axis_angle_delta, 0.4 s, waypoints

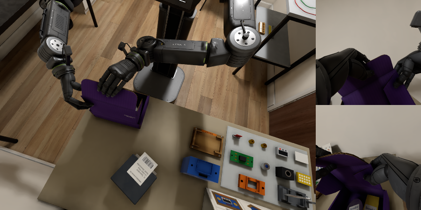R 671 -74 169, -6 87 -48, 100 7 0, 2, tips 12 33 103, 18 47 105, 4 48 104, -11 50 102, -23 49 92. L 639 -29 241, 79 -30 -53, -57 -4 -82, 4, tips 13 -30 104, 19 -49 105, 3 -46 106, -10 -44 103, -24 -53 91. Base. Camera 796 167 653, -40 -6 -92, -38 92 10

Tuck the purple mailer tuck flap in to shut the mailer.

right position: 0.1 0.1 0.0; rotation: -0.29 0.39 -0.88 0.3; gripper: 0.0; thumb: 0.1 1.8 -0.8; index: -0.1 -1.0 -0.4; middle: 0.0 -0.7 -0.4; ring: 0.0 -0.1 0.0; little: 0.0 -0.2 0.0
left position: -3.2 -0.2 -3.0; rotation: 0.50 0.87 0.01 0.2; gripper: 2.7; thumb: 0.0 1.1 0.1; index: -0.2 -1.5 0.0; middle: 0.1 -1.8 -0.2; ring: 0.0 -2.1 -0.2; little: 0.0 -1.0 0.0
base: 0.0 0.0 0.0
